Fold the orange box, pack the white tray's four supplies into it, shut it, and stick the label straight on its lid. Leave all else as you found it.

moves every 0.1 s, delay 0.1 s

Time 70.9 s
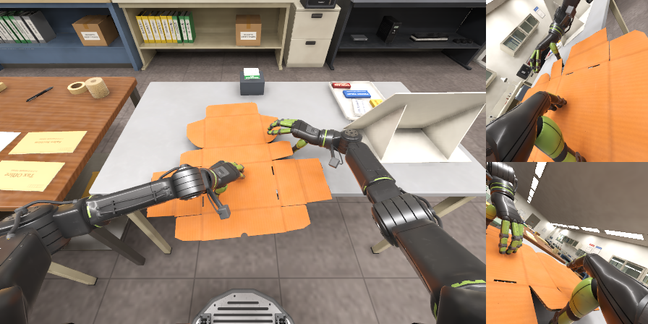C550 R537628378435571527435429527096t514487623i521602625m504607625r488606621l472604602e584597289 L491641338497598517427510432096t516513622i521394624m504393625r487393622l472397603e404591285 E500550

R497493499 L499503503484500498500
R490488498 L500502501490500499500m499501501
R481484498499500499500 Lt499500501
R475486498498500496500t501503501 Lt498503500m500500501
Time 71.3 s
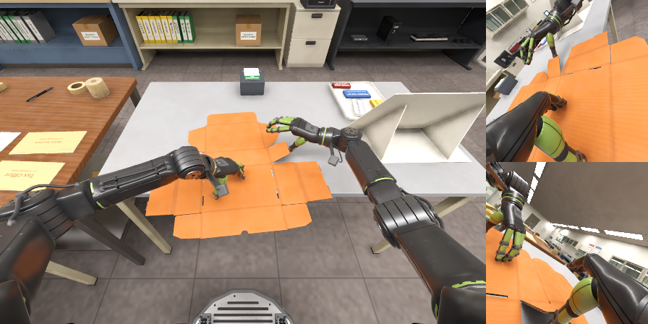C550 R534624378435571528435429527096t515486622i521602625m504607625r488606621l472604602e585597288 L491640339499600500427499431096t517509623i521394624m504394625r487393622l472397603e406588289 E500550

R471491499497500493500
R470494500497500493500t501503501 L498504499
R470498499498501493500 Lm501499501
R471503499498501492500
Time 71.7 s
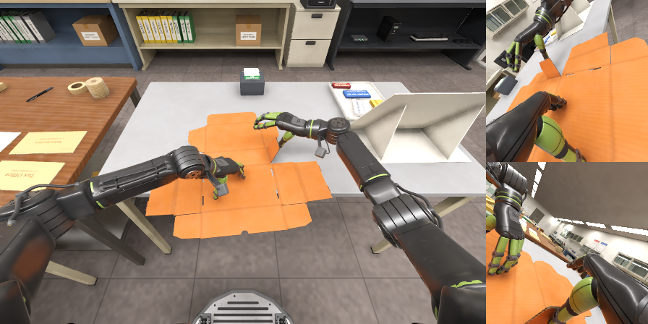C550 R522621378442578524428437530096t516488623i521602625m504607625r488606621l472604602e583597289 L491641340500600500427500431096t515512623i521394624m504395625r487393622l472397603e406588289 E500550

R472508499497500493500
R475512499497500494500
R479515499498500494500
R485515500499500496500t500501500e490497505 Lm500498500
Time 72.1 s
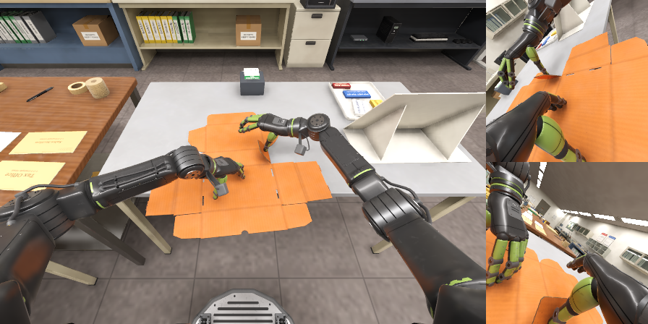C550 R511625378451585521422447533096t516489623i521602625m504607625r488606621l472604602e578596292 L491640340500600500427500431096t515512623i521394624m504394626r487393622l472397603e406588289 E500550

R490513499499500498500 Lm499498500
R496507499
Rt499499499
Rt499498499
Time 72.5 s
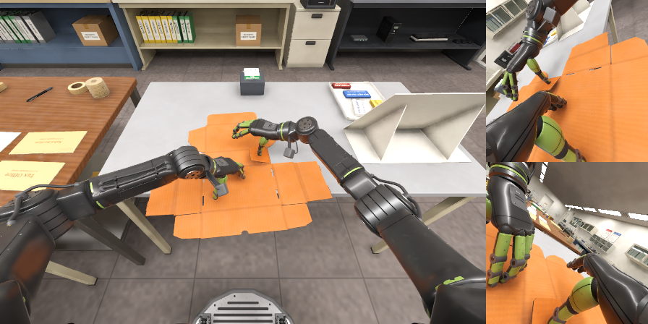C550 R507630378454587519420450534096t516488623i521602625m504607625r488606621l472604602e576595293 L491641340500600500427500431096t515512623i521394624m504394625r487393622l472397603e406588289 E500550

Rt499496498
hold
hold
hold
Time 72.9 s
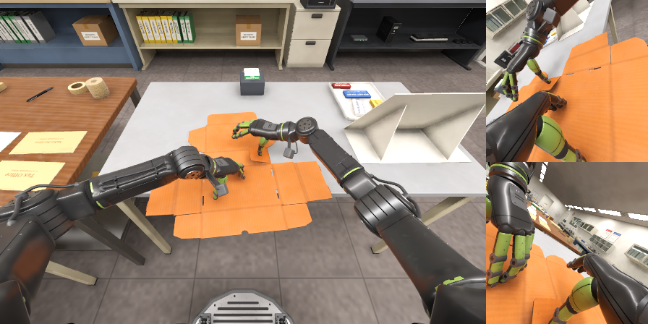C550 R507630378454586519420450534096t514485621i521602625m504607625r488606621l472604602e576595293 L491641340500600500427500431096t515512623i521394624m504394625r487393622l472397603e406588289 E500550

R505486501500498501500
R511473502501496501500 Lm499498500
R520470503501497501500
R527475502500500501500t501502502
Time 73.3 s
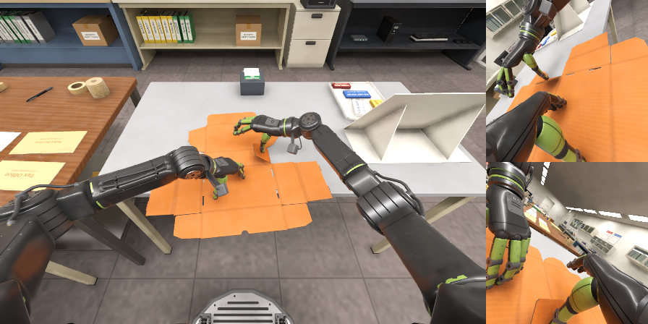C550 R510623378452586519420449530096t514484620i521602625m504607625r488606621l472604602e579592295 L491641339500600500427500431096t515512623i521394624m504394625r487393622l472397603e406588289 E500550

R535475502500509500500t501503502
R541477502500519500500
R547493502499524499500t500501501 Lm499497501
R549511503499525499500e537502474
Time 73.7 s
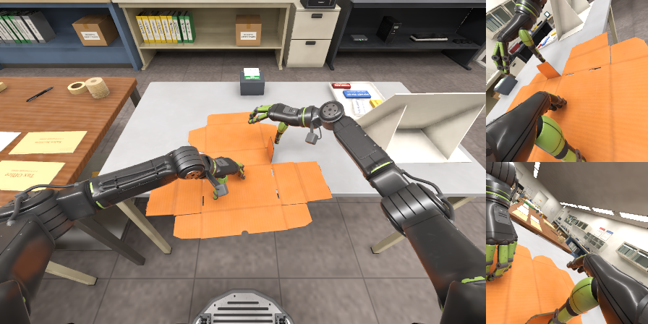C550 R526614380457586527427449545096t515487622i521602625m504607625r488606621l472604602e594592287 L491641339500600500427500431096t515512623i521394624m504394625r487393622l472397603e406588289 E500550

R548524504499524499500
R544529503498523498500 Lm500497500
R533533500498518498500 L499504499
R521533497499512499500
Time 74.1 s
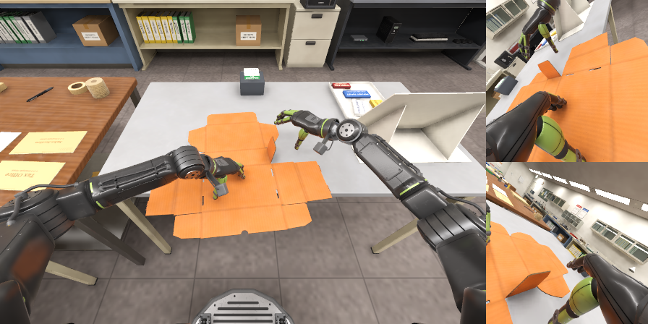C550 R547625382470588538446452569096t515487623i521602625m504606625r488606621l472604602e604593278 L491640340500600500427500431096t515512623i521394624m504394626r487393622l472397603e406588289 E500550

R510525493500506499500
R504512490500503499500
R503504487500503500500 Lm500496500
R505500485500505500500
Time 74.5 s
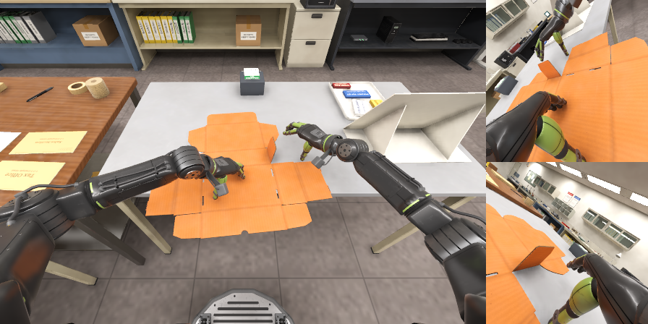C550 R551634379474588540452453574096t515488623i521602625m504606625r488606621l472604602e605596274 L491640340500600500427500431096t515512623i521394624m504394626r487393622l472397603e406588289 E500550

R506500483499507500500
R506499484500508500500 Lm500501500
R504499490t502497499 Lm500503500
R501499496500502500500
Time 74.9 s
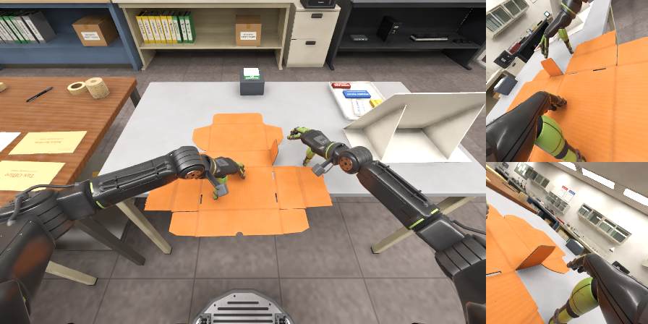C550 R554634372478588542460452578096t514490624i521602625m504606625r488606621l472604602e608600265 L491641339500600500427500431096t515512623i521394624m505389624r487393622l472397603e406588289 E500550

Rt502497499 Lm499504501
Lm499505502
R499496499t502497499 L497501498m499505502
R498476497 L491495498m499506502
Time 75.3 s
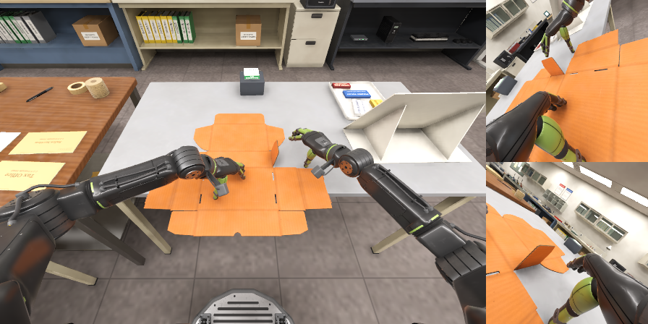C550 R554634372479588542460453579096t515489623i521603625m504606625r488606621l472604602e608600265 L491641339500600500427500431096t515512623i521394624m504390625r487393622l472397603e406588289 E500550

R495457493501499501500t501497499 L485490499499501501500
R489462475504497502500t499500500 L486489503500512500500
R483478456506495503500t499501501 L489493506500524500500m500499499
R481490447507494504500 L492496510500531499500
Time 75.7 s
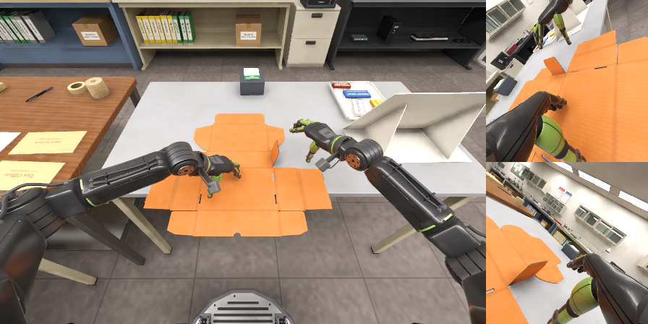C550 R551620364476586545459449576096t516486622i521603625m504606625r488606621l472604602e613599258 L486638340499600499419499441096t515512623i521394624m504396626r487393622l473397603e402583289 E500550

R481495446507494504500 L494498511500534498500m500498499
R480497446506494504500 L495499511501534498500
R478498445506494504500 L495501509501531498500
R477501445506494504500 L497507505501519499500
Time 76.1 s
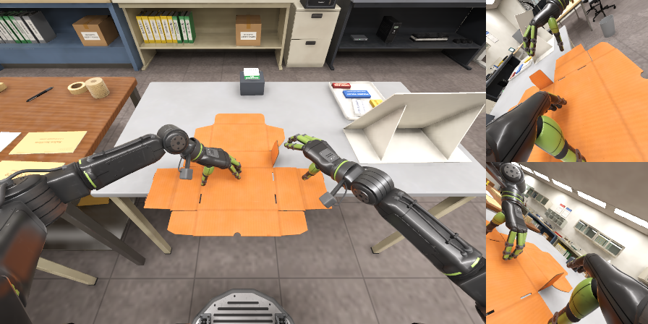C550 R543618345468580550456441568096t515488623i521603625m504606625r488606621l472604602e615601245 L484638345501600500402500480096t515512623i521394624m504394625r487393622l473397603e405581292 E500550

R476504446505495504500 L499513501
R475508448504495504500 L499516499500501500500
R474511449504496503500 L499515499
R474512450504496503500 L499514498m500499501
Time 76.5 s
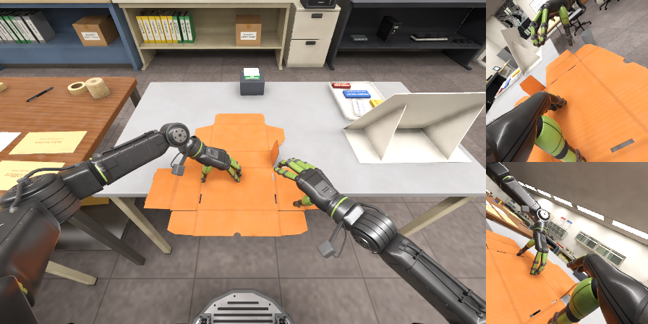C550 R531620319459573554455432558096t515487623i521603625m504606625r488606621l472604602e610607221 L483641347503600501400503497096t515513623i521394624m504394624r487393622l473397603e409584294 E500550

R474513452504496503500 L498514498
R473518457504496503500
R472526465503497504500 Lt500497501
R475537487503500503500 Lm499497502
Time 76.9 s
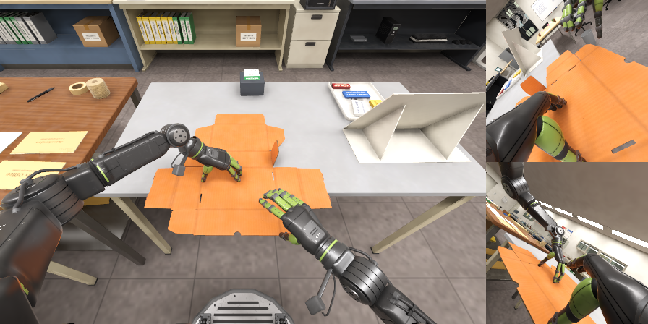C550 R519626300453567557456426551096t515487623i521603625m504606625r488607621l472604602e602608204 L484641348503600501400503496096t515514622i521394624m504395624r487393622l473397603e410584295 E500550

R479542510502501502500 Lt500496501
R486527526501501502500 Lm499496502
R494506530 Lt500496501
R498486520499501500500
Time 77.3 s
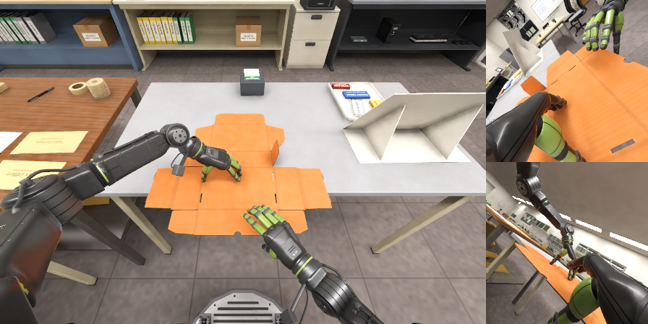C550 R512639303451564559459423549096t515487623i521603625m504606625r488606621l472604602e594615208 L484641348504600501400504496096t515514622i521394624m504395626r487393622l473397603e410584295 E500550

R500475509499502499500 Lt499496501m499496500
R500470508498504499500 Lt499495501m498496500
R500470513497505498500t499502501
R500472519496506497500t498504501 Lt499495501m499496500
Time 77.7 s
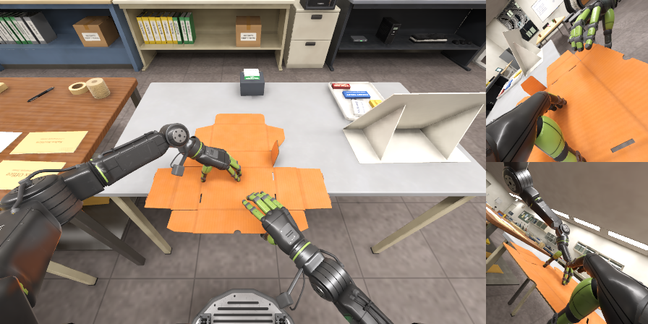C550 R511629309454566560460425553096t517483621i521603625m504606625r488607621l472604602e590619210 L483641348503600501400504496096t515513622i521394624m503394626r487393622l473397603e410584295 E500550

R500474524496507497500t497508503 Lt499495501
R499479529496508497500t497511504 Lt499495501
R499485533495509496500t497512504 Lm502499501
R499492535494509497500t497514505 Lm503501501
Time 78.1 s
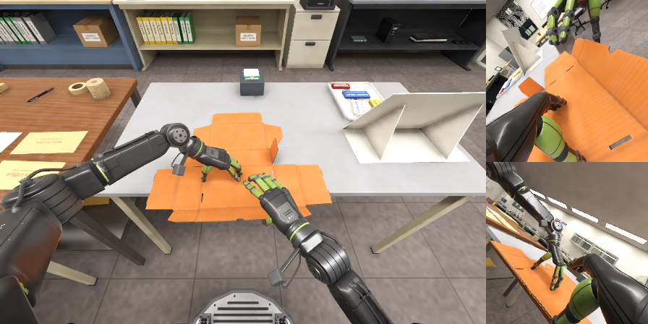C550 R511620319464572559463431562096t516481620i521604625m504606625r488606621l472604602e577625218 L483641348502600502400502496096t515511623i521394624m502390625r487393622l473397603e410584295 E500550

R500497535494509497500t497513504e471511531 Lt499496500m503502501
R501502535493511496500t498511503e479507535
R502506535493512496500e485504537 Lm503503501
R502511532494510497500e489501532 Lt498496501m503504501
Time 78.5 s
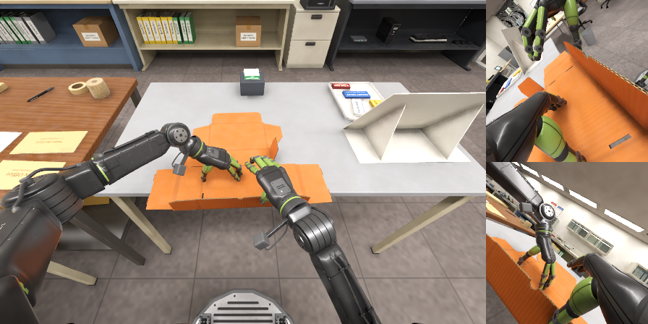C550 R512619332477580556470440574096t515490624i521604625m504606625r488606621l472604602e567629233 L483641348502600502400502496096t516512622i521394624m502390625r487393622l473397603e410583295 E500550

R502514528494509498500e493500527 Lm503505502
R502514522496507498500t497504501e499498521 Lm504506502
R502512516498505498500e505498514 Lm504506502
R502507509t497502500e505498507 Lt497494501
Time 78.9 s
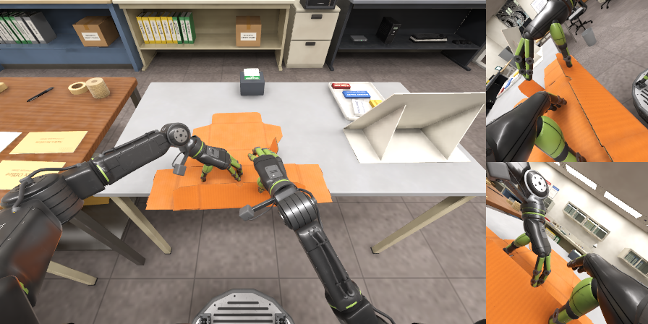C550 R513623341485584551477447581096t515492624i521604625m504606625r488606621l472604602e565628240 L484641348503600501400503496096t516513622i521394624m503391625r487393622l473397603e410583295 E500550

R503503502e507499501 Lt497495501m504507502
R512497489499500499500t496503500e519498496
R523492477496500499500t496502500 Lm504508502
R530494471495499499500t497499499 Lm503509502
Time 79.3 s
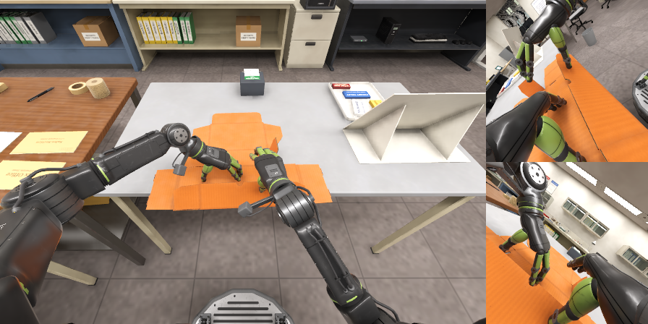C550 R517623339488586549479449584096t515492624i521604625m504606625r488606621l472604602e572627241 L484641348502600501400503495096t516513622i521394624m504391625r487393622l473397603e410583295 E500550

R533501470494499498500 Lt496495501
R534508473494499498500t499499499 Lm503509502
R533511477495500498500t501498500 Lm503510502
R521508487497500499500t502497500 Lt495494501
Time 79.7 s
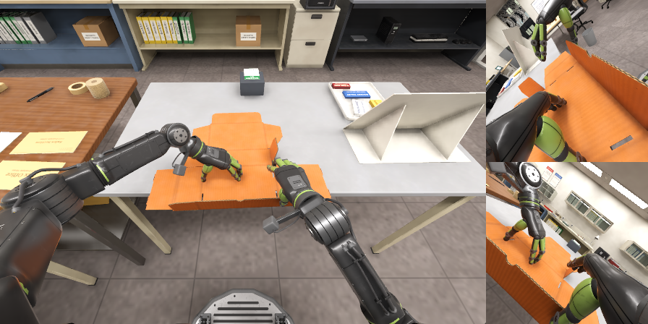C550 R530624326489590542477457587096t513491623i521604625m504606625r488606621l472604602e586623230 L484641348503600501400503495096t516513622i521394624m504391625r487393622l473397603e410584295 E500550

Rt502498500 Lm503510502
R500500500 Lm503510502
Lm503511502
hold
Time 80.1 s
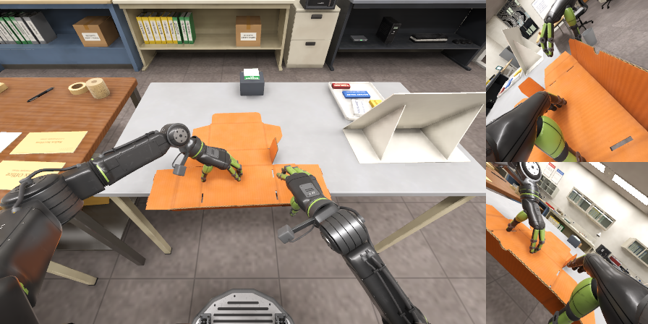C550 R534626324489591540477458588096t515488623i521604625m504606625r488606621l472604602e588622228 L484641348503600501400503495096t516513622i521394624m504392625r487393622l473397603e410584295 E500550

Lt495494501
hold
Lm503511503
Lm503512503
hold
hold
Lm503512502
hold
hold
Lm503513502
hold
hold
hold
hold
Lt495494501
Lm503513502
hold
Lm502513502
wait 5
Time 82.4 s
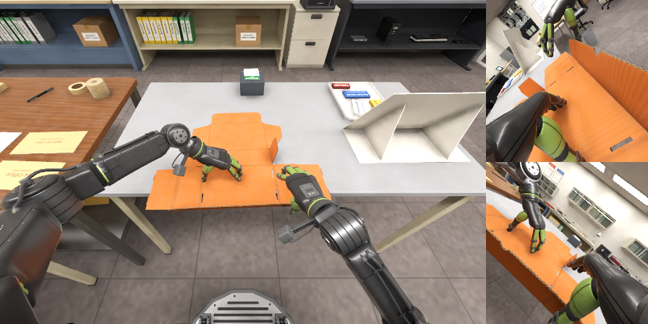C550 R534626324490591540477459588096t515488623i521604625m504606625r488606621l472604602e588622228 L484641348503600501400503495096t515514622i521394624m504394625r487393622l473397603e409584295 E500550

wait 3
R516508503497498499500
R531515506495496498500 Lm502512503
R524507514496496499500
R508495523 Lt495494500
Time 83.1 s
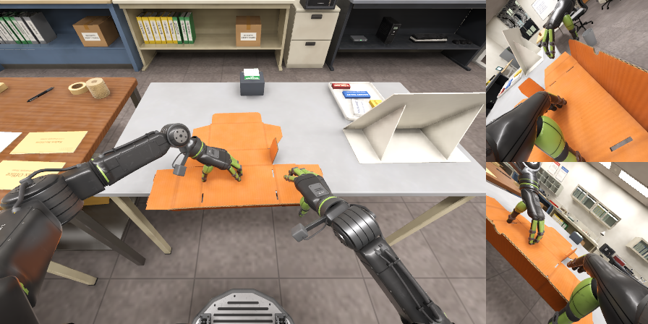C550 R542629326489593535473463589096t515488623i521604625m504606625r488606621l472604602e598617230 L484641348503600502400503496096t514513622i521394624m504394625r487393622l473397603e409584295 E500550

R497490528 Lm501512502
R491491528
R487493527 Lt496494501m501512502
R484494524 Lt498494501
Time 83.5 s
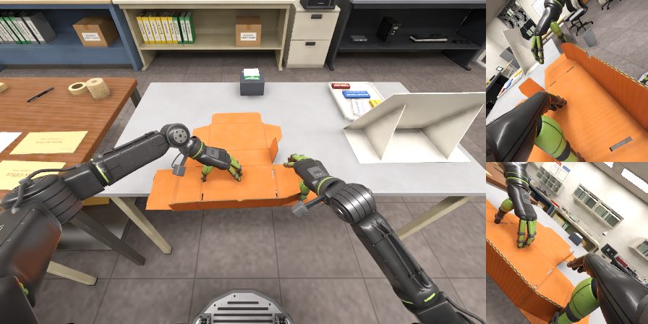C550 R540626338489593535472464589096t514487623i521604625m504606625r488606621l472604602e595618243 L484641348503600501400503496096t514513622i521394624m504394626r487393622l473397603e409584295 E500550

R479494520
R475495515t501501500
R473496509 Lm501511502
R471497502t502502500 Lt498494501
